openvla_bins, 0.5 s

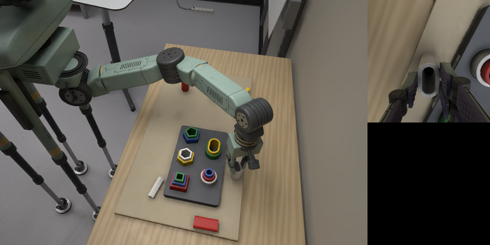R 169 134 835, 0 62 78, -98 15 -12, 27. Base. Camera 820, 0 -62 -79

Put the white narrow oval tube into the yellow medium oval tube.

123 104 108 128 137 140 41 128 128 128
